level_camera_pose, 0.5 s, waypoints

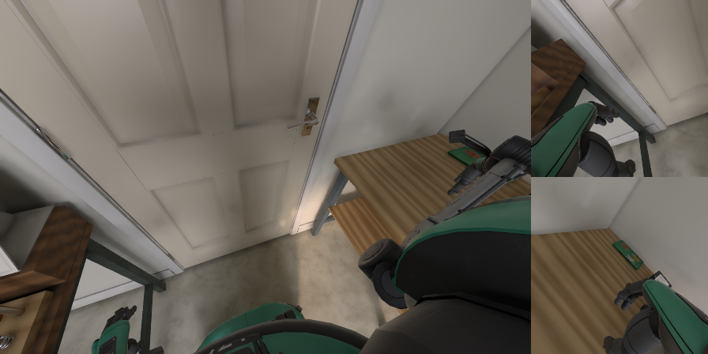R 588 389 338, 6 100 5, 82 -8 57, 50, tips 15 14 124, 24 79 125, 6 79 125, -10 40 66, -22 39 59. L -349 684 18, -10 98 15, 57 18 -80, 77, tips 15 -13 124, 21 -106 124, 4 -106 126, -13 -107 121, -21 -38 54. Base. Head -20 42. Camera 1330, 2 74 68, 100 -3 0
R647597335506600505582492557050t500500500i500500500m500500500r500500500l500500500 L413671255490598515557518420077t500500500i500500500m500500500r500500500l500500500 B500500500 E500500

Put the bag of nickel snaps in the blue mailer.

Lt500499500i499500500m499500500r500500501 B521464500
